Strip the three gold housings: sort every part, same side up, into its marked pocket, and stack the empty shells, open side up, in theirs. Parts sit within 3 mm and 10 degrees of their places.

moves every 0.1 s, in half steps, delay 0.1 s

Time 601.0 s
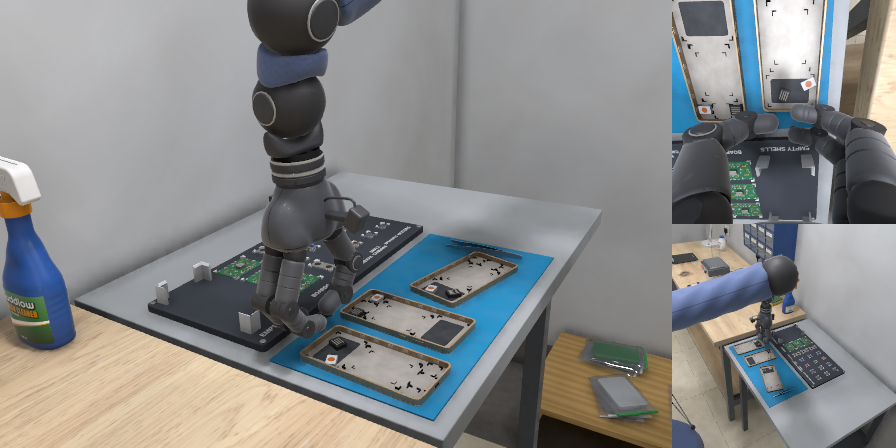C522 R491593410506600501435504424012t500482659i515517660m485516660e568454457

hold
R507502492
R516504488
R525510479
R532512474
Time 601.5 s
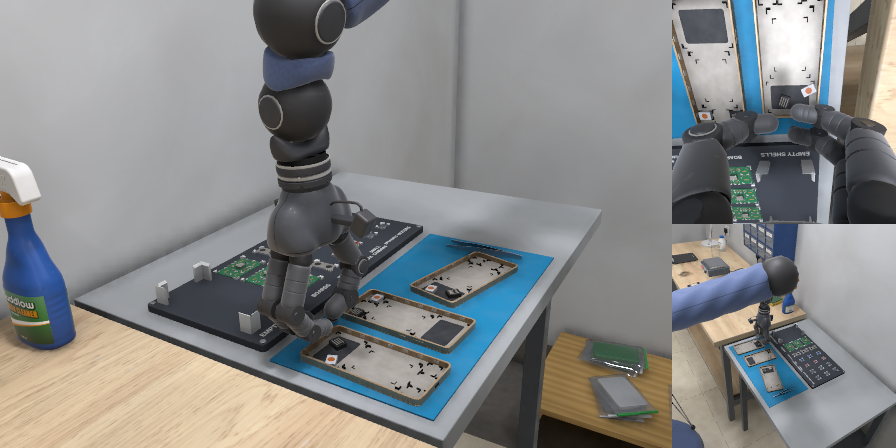C522 R493594408506600501435504424012t500482659i515517660m485516660e569454458

R528512475
R515510486
R507512492
R502512495
hold
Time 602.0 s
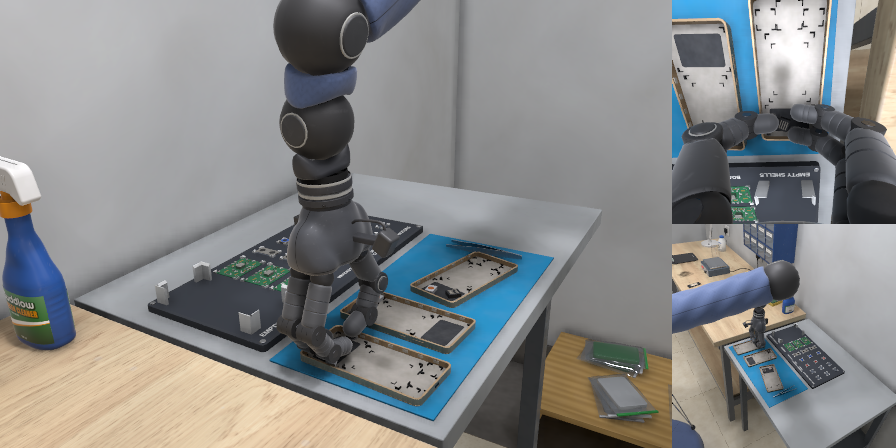C522 R498598404506600501435504424012t500482659i515517660m485516660e569457459

hold
Rt500505500i500495500m500496501
R501498497
Rt500505500i500495500m500495500
Rt500500499i500495500m500499499
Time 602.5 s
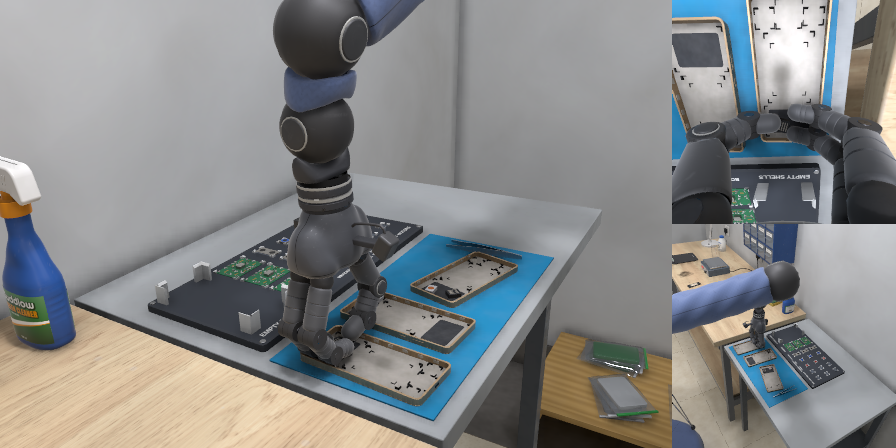C522 R498599404506600501435504424006t500485660i515513660m485515661e569458459

Ri500495500
Rt500502498i500499499m500497498
Rt500504498m500496498
Ri500501499
hold
hold
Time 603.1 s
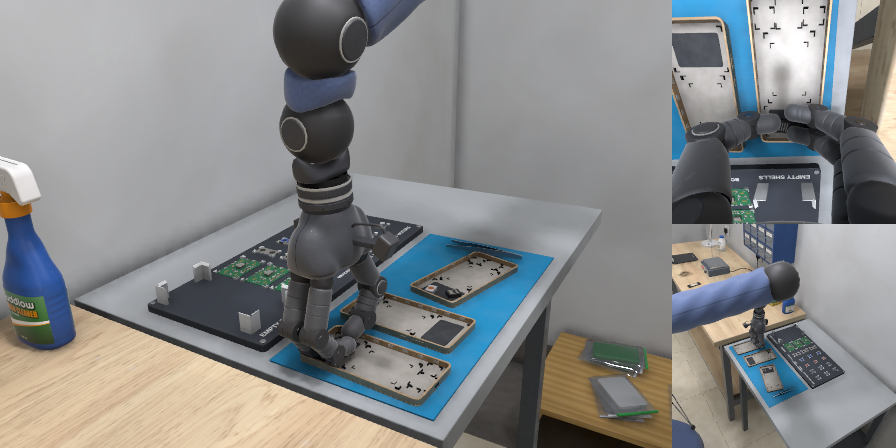C522 R498599404506600501435504424005t500485659i515510659m485515661e569458459

R501494497
R500488500
R502476508500504500500e510484502
R504468522500508500500
R507470550500516500500
R510480580500526500500
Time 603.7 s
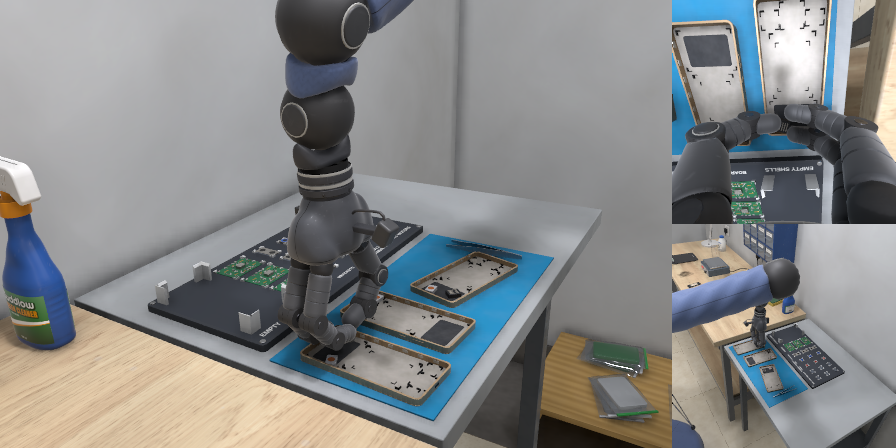C522 R498594407506600500433504426005t500485659i515510659m485515661e571454460

R513490596500536500500
R515498599500542500500e551514542
R513500600502546499500e550514538
R513498600502548499500e549518536
R514498602502552499500e551522537
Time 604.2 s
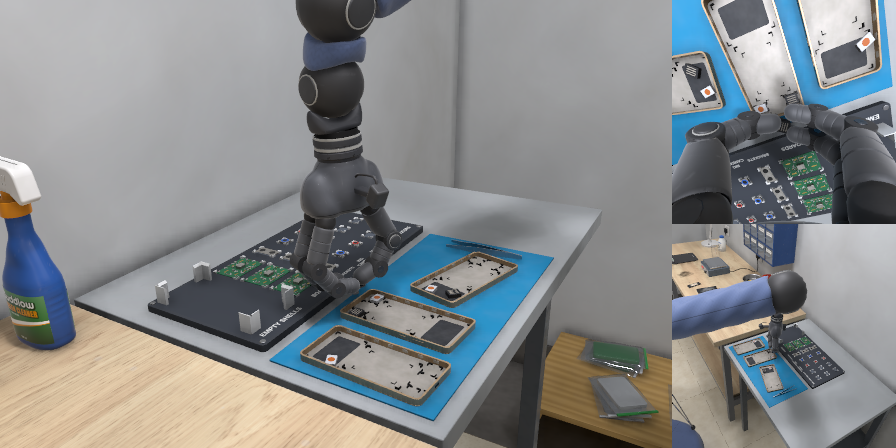C522 R502592432506600498412504453005t500485659i515510659m485515661e586456471

R514496602502552499500e551524535
R513496600502552499500e546522531
R513498600502550499500e542522526
R513498600503546501500e538520524
R513498600503542501500e535522521
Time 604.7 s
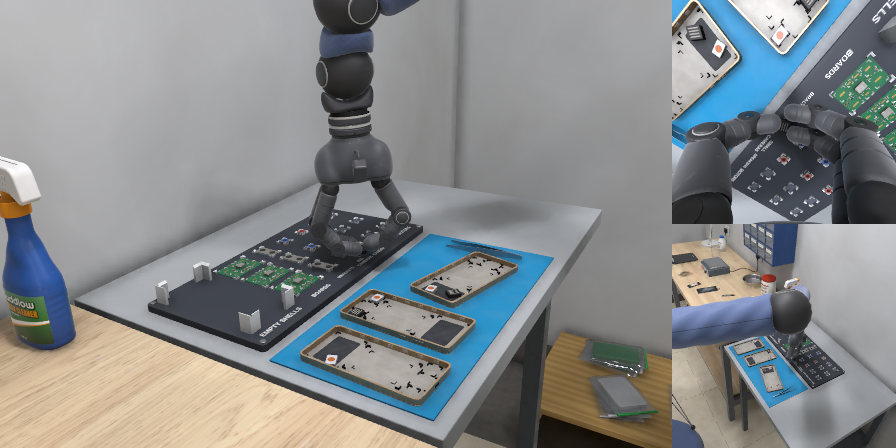C522 R505592461505600495400505500005t500485659i515510659m485515661e600461480

R511500592502536499500e526520516
R511504582502528499500e517520512
R506506557503518501500e511518508
R504510531503508501500e504516505
R503506512
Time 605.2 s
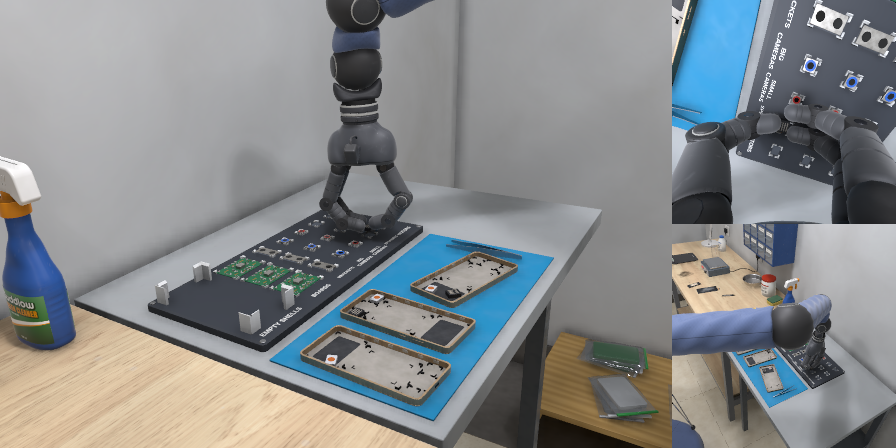C522 R508593484503600494405505530005t500485659i515510659m485515661e607465484

hold
hold
hold
R498500496500510500500
R496504497500518500500
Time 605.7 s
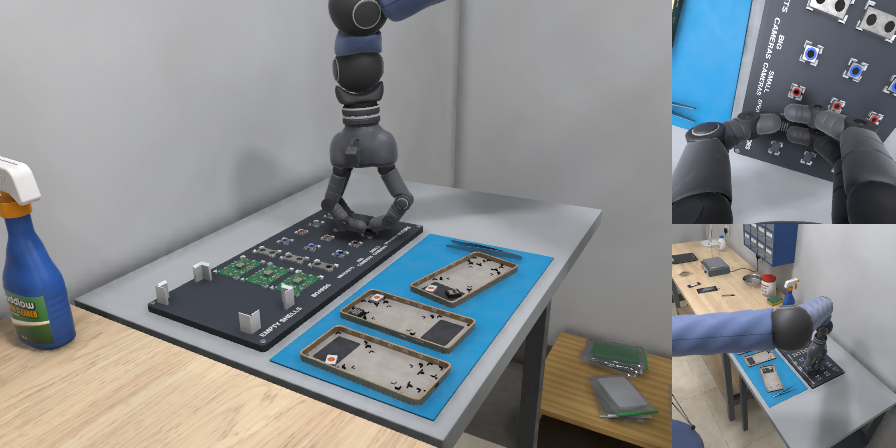C522 R509595486503600495405504530005t500485659i515510659m485515661e608466485

R499508498500512500500
R499508498t500502499
Rt500501500m500499500
Rt500499500i500501500m500501500
Rt500498500i500503500m500503500
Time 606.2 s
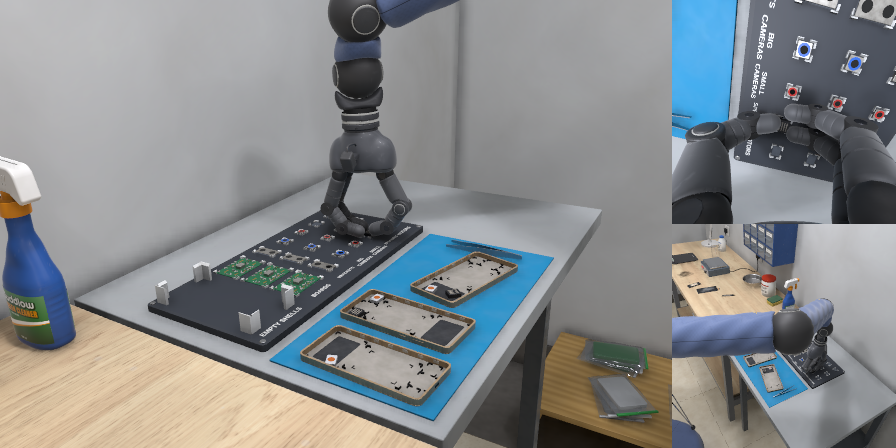C522 R508597486503600494408504538005t500485659i515510659m485514661e607468485

R500498496t500496500i500504500m500504500
Rt500497500
Ri500503500
Rt500500499i500503500m500500499
Rm500499499
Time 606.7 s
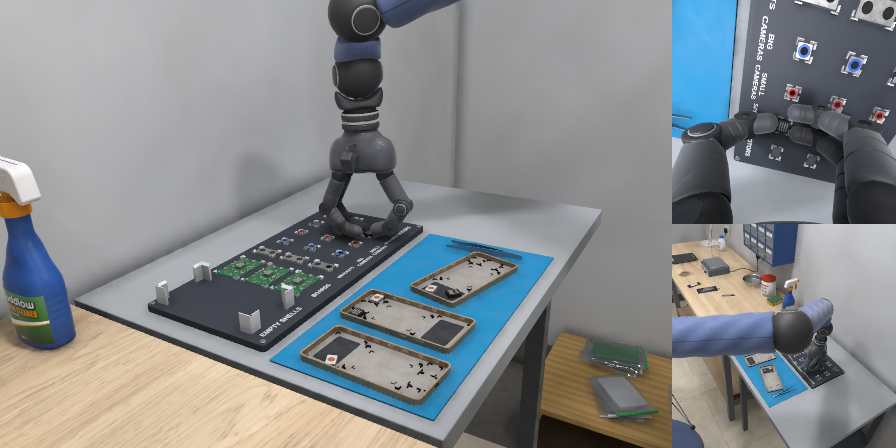C522 R508597486502600494408504538012t500481659i515514659m485518661e607468485

R501496497i500502501
Rm500499500
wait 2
R498486492500498500500t500501500i500499500
R498474483500490500500t500503499i500498499m500498499
R495472458500470500500t500501500i500499500m500499500
R492478433502450499500t500502499i500498499m500498499e469474482
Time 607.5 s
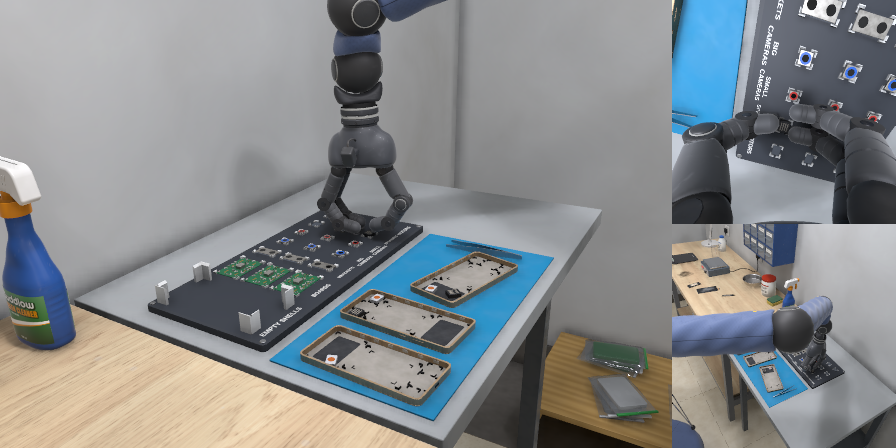C522 R508594484503600494406504533010t500483658i515515660m485516660e608467485

R488488421502436499500t500499500i500501500m500501500e456470474
R488494421499428498500t500501500i500499500m500499500e456470473
R491498427499426498500t500501500i500499500m500499500e458476474
R492496433500426500500e460476473
R493496435500426500500t500500501i500500501e462474472
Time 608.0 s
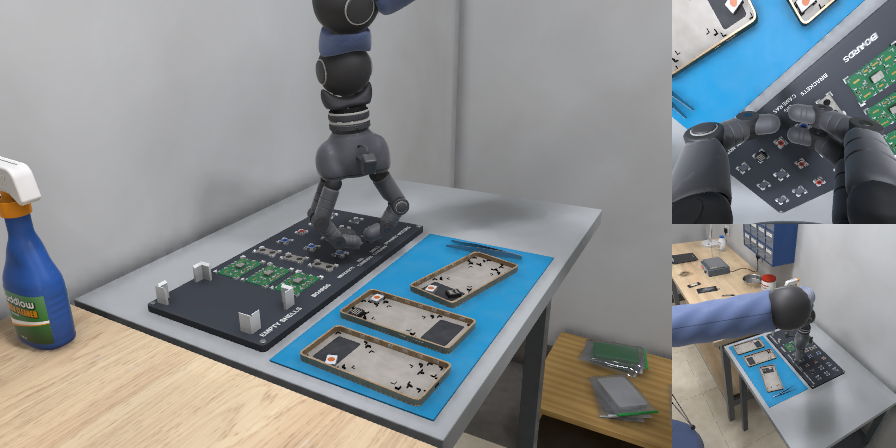C522 R505592464506600499405505470008t500484658i515514660m485515660e599458479

R492496437500428500500e462476472
R492496437500426500500i500501500e472500484
R494498441500426500500e479514493
R494500441500424500500e475498485
R492496442501426502500e470480475
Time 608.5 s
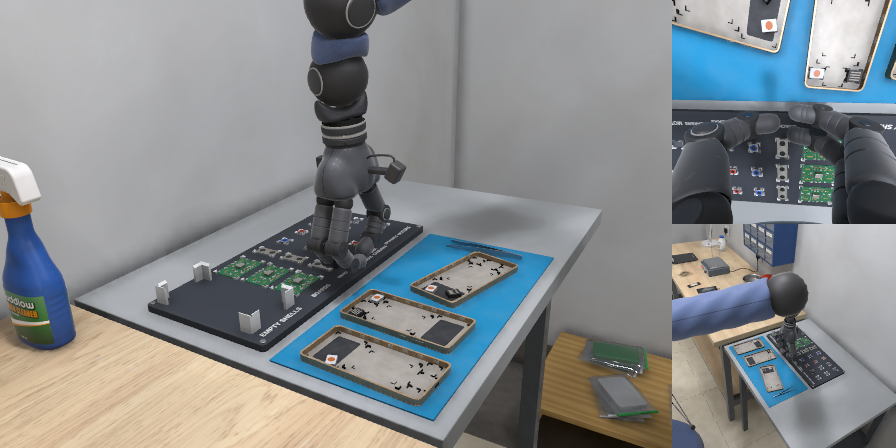C522 R503592448505600504447506416008t500484659i515515660m485515660e591454473

R494496441501426502500
R494496443500424500500
R494496445500426500500e474480475
R494498443501424502500e476476474
R494498441499424503500e479478475
